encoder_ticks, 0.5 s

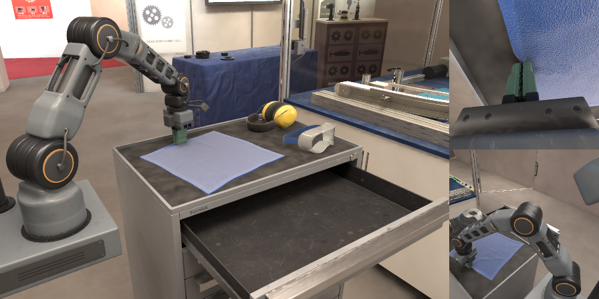R joints -26 32 95 -2 54 16, 496 208 980, 0 -4 -100, 19 -98 4, 3. Torso joints 531. Camera -2 -878 1452, 48 78 -40, 85 -53 -2
1751,2409,3133,2021,2661,2234,3,531

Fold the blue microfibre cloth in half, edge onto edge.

1856,2371,3166,2281,2661,1957,0,531
